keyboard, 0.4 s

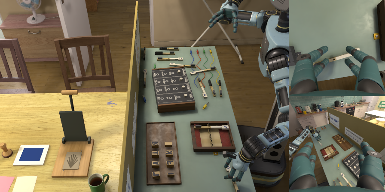R 373 780 1386, -48 39 -79, -84 4 54, 112, tips 19 -66 131, 19 66 131, -19 66 131, -19 -66 131. L 341 1188 770, -29 95 7, 20 -1 98, 42, tips 19 29 131, 19 -29 131, -19 -29 131, -19 29 131. Base. Camera 1264, -3 67 74, 100 4 0

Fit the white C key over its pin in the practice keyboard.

L> d13 s48 q11 j6
